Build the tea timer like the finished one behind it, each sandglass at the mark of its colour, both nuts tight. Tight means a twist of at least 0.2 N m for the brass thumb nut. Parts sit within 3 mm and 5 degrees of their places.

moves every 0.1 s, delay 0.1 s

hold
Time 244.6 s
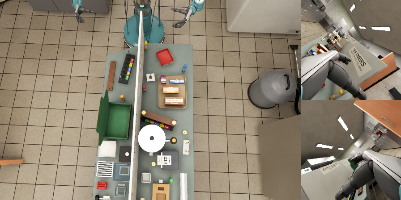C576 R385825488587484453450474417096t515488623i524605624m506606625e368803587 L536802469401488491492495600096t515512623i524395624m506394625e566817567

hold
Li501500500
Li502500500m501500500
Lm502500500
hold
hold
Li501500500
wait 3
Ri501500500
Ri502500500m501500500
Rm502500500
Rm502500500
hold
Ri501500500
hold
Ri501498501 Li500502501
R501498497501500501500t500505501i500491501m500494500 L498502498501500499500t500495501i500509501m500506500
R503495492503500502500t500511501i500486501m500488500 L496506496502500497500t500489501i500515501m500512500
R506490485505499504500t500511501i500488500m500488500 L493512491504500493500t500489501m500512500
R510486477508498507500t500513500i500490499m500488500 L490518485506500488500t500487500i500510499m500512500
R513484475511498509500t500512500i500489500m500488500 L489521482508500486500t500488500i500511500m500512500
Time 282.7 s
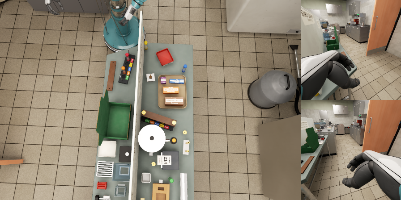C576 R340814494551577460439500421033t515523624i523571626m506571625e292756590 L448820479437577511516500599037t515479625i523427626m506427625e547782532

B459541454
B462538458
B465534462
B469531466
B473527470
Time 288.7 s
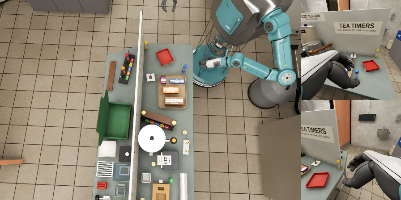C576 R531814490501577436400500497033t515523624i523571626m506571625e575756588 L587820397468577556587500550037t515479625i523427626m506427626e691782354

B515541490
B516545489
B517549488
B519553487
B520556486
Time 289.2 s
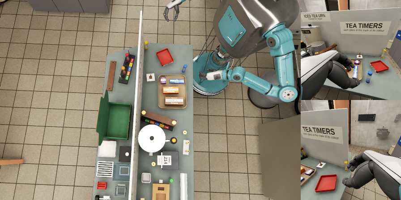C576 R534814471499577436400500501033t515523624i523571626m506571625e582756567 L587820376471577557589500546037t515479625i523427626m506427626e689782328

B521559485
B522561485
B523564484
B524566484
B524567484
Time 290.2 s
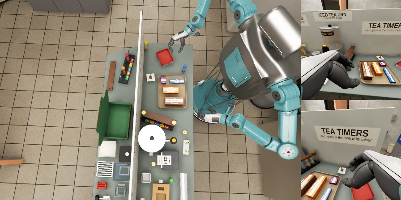C576 R540814410491577436401500513033t515523624i523571626m506571625e599756500 L581820309478577560594500535037t515479625i523427626m506427626e676782250

B525568483
B524567483
B523565484
B523563485
B522561485
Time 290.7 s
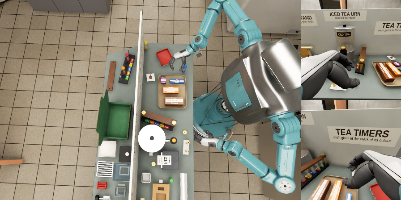C576 R540814378487577437402500520033t515523624i523571626m506571625e605756464 L574820275482577561596500529037t515479625i523427626m506427626e666782210

B521559485
B520556486
B519552487
B517548488
B516544489
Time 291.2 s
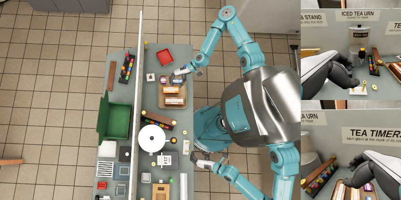C576 R539814351484577438403500525033t515523624i523571626m506571625e608756434 L567820246485577562597500524037t515479625i523427626m506427626e655782176

B514540490
B513536491
B511532493
B509527494
B507522495
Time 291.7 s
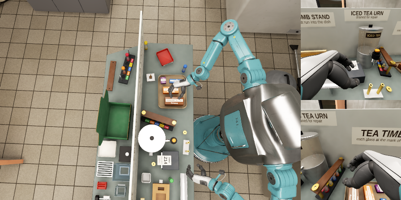C576 R536814331481577439404500529033t515523624i523571626m506571625e609756410 L560820225487577563598500520037t515479625i523427626m506427626e645782150

B506516496
B504511497
B502506498
hold
hold
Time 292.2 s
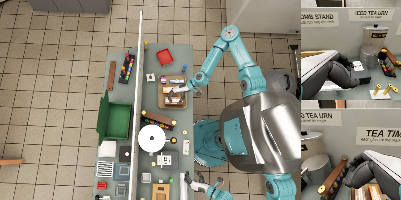C576 R535814326481577439405500530033t515523624i523571626m506571625e609756405 L558820220488577563598500519037t515479625i523427626m506427625e643782145

hold
hold
hold
hold
hold
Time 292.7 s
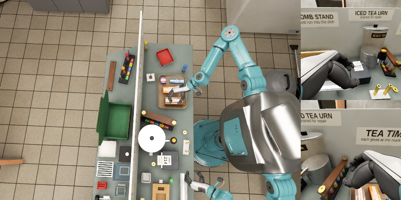C576 R536814326481577439405500530033t515523624i523571626m506571625e609756405 L559820220488577563598500519037t515479625i523427626m506427625e643782145

R501502496501499500500 L498502499500502500500t500503500i500497500m500497500
R503505491503497500500 L495504497500504500500
R505509483506494500500 L490506494500507500500
R506513475508492501500 L485509491500510500500
R507515467510490501500 L480513488499513500500
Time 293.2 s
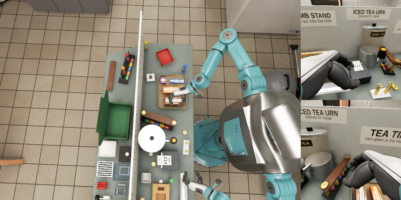C576 R537817321484580442403498524033t515523624i523571626m506571625e608762404 L556822218493577564599500511042t515482625i523424626m506425626e641781144

R509516461512488501500 L477515485499515500500
R512515457513487501500 L475515484500516500500
R514514456513486501500 L475515485500517500500
R517512457513486501500 L476515486499518500500
R520512459513487501500e477531464 L476515486499518501500
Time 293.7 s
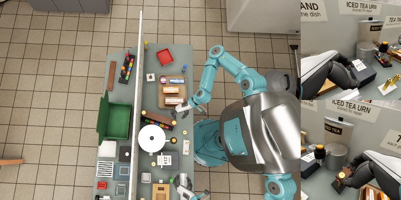C576 R543825301494591459400493501033t515523624i523571626m506571625e599786391 L544830211511577562599499484043t515482625i523424626m506425626e629780145

R524512461513487501500 L476515486500517501500
R526512463513487501500 L476515486500517501500
R526513464513487501500 L477516486499516500500
R525515464513487501500 L478516487499515500500
R519515463512487500500 L482515490499513500500
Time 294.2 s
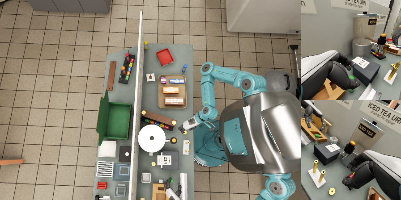C576 R556832282499598481403494476033t515523624i523571626m506571625e590801371 L533838204529577556589500455043t515482625i523424626m506425626e611788156

R513515462512488500500e483511455 L487513492499510500500
R506514466510490501500 L492510494499506500500
R501513473508492501500 L496507497
R499510484505495500500
R500507492502497500500
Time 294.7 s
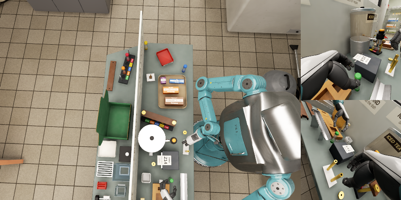C576 R561840266500600499409499458033t515523624i523571626m506571625e583807350 L528843201536578552583500443043t515482625i523424626m506425626e597788167

R500503497 L500500499
R500501499
hold
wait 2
R499503500 L500504501
R499507500 L501508503
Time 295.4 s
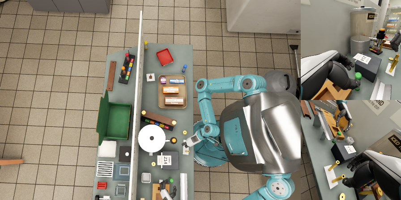C576 R560841264500600500410500457033t515523624i523571626m506571625e582807348 L528843201535578552583500444043t515482625i523424626m506425626e597788167

R498513500 L502513505
R498516500 L503517506
R499517501 L504519507
R500516501 L504517506
R500512500 L503513505
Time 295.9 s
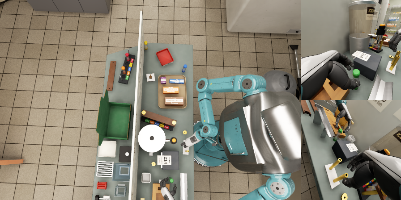C576 R560847265500600500410500457033t515523624i523571626m506571625e584808349 L529850203536578552583500444043t515482625i523424626m506425626e597791170

R500508500 L502509503
hold
R500501500 L500501500
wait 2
R500501500t500505500i500495500m500496500 L500501500t500494500i500506500m500505500
hold
